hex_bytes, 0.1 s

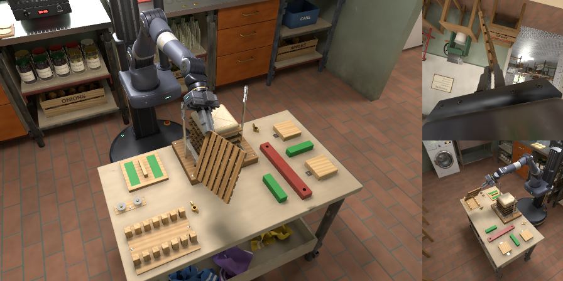R 2 673 738, 25 47 -84, 73 48 49, 10. Base. Camera 1055, 1 70 71, 100 -1 0

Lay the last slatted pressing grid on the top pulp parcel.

7908C072F832829746FF2800800800
